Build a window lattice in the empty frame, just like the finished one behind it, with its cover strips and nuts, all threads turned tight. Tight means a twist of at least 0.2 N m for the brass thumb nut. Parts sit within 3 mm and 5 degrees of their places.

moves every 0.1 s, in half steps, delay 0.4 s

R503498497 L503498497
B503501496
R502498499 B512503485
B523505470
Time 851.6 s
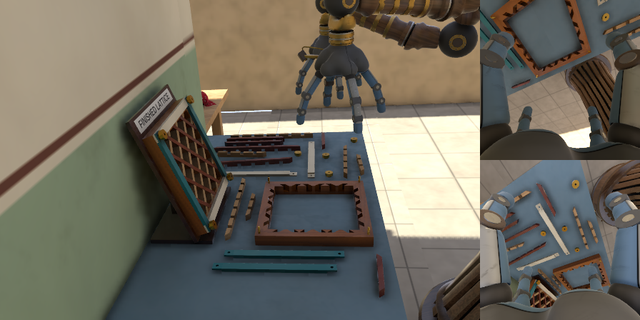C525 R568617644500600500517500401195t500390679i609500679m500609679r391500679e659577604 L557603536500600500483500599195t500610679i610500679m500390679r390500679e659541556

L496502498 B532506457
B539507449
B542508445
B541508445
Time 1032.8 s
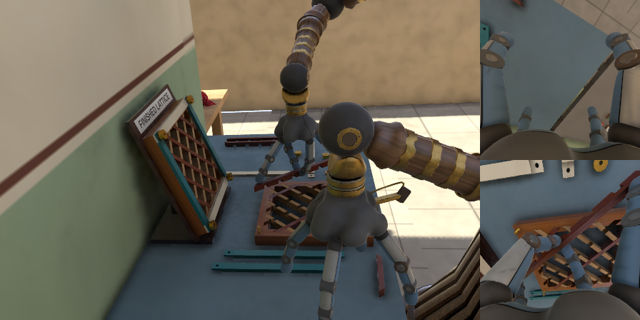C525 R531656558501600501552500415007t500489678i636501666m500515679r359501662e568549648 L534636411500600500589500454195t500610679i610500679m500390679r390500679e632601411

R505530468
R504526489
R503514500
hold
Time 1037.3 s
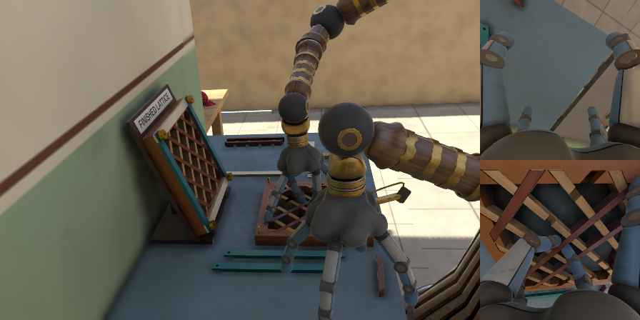C525 R532670538508599492559489420007t500489678i636501666m500516680r359501662e566561632 L534636411500600500589500454195t500610679i610500679m500390679r390500679e632601411

R503494500t500496500m500503500
R501488502m500502500r502500501
R501472504t500497500i503500497r500500499
R499456511500502500500t500498501i505499495r497499498
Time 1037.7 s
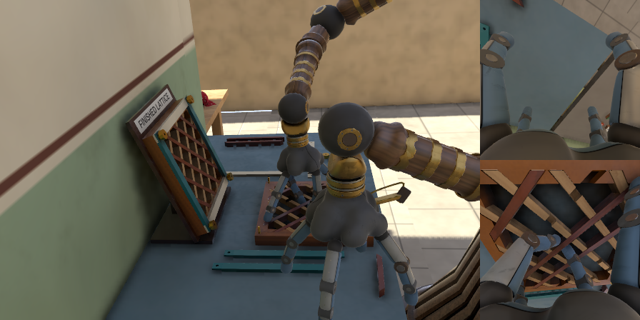C525 R532670538508599492559489420012t500487678i636501666m500518679r358502661e566561632 L534636411500600500589500454195t500610679i610500679m500390679r390500679e632601411

R492446535t500498501i505499496m500499500r495499497e498466535
R486448563500504500500t500498501i505499496e504462553
R480464586501510502500i505500496r499500499e517472566
R475484600501514502500i505500496e527484568
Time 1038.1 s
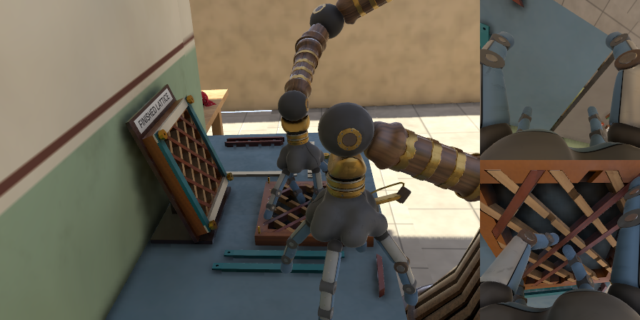C525 R532666538508599493559489420018t500483678i636501666m500520679r359501661e565558634 L534636411500600500589500454195t500610679i610500679m500390679r390500679e632601411

R474496604503518500500e532490564
R474500604503520500500i505500496e531488560
R474500604503520500500i504500496e534488558
R474498604503520500500e534488555
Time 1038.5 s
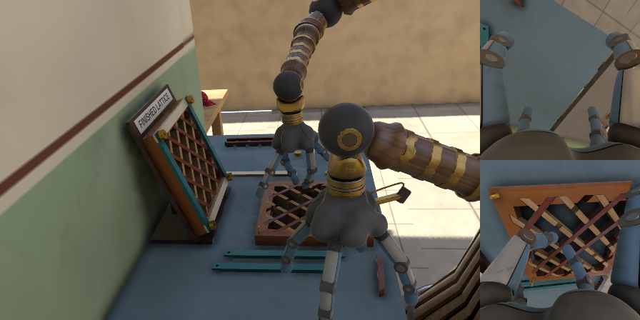C525 R528657553506600493554491416019t500481679i639500664m500520679r355500658e569552648 L534636411500600500589500454195t500610679i610500679m500390679r390500679e632601411

R474500604503520503500i504500496e533488550
R474500604503520503500
R474500604503520500500
R474500604503520500500
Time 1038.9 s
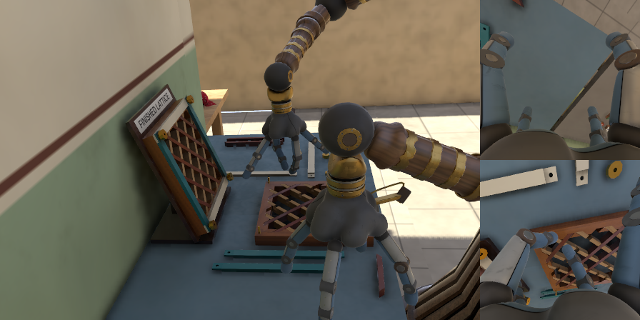C525 R522656576505600493541492409019t500481679i643500661m500520679r355500658e577549662 L534635411500600500589500454195t500610679i610500679m500390679r390500679e632601411

R474500604504520502500e526490533
R474500604504520502500e523486528
R472498602504520502500i505500496e522490524
R474500601504520502500e518496519
